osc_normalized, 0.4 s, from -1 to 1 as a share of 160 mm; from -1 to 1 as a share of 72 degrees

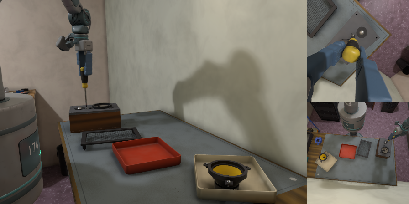R 255 523 1058, 0 0 -100, -57 82 0, 30. Base. Camera 365 -644 1140, 18 96 -19, 98 -19 -2

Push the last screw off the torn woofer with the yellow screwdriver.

[0.008, -0.026, 0.003, 0.000, 0.000, 0.000, 1.00, 0.000, 0.000, 0.000]
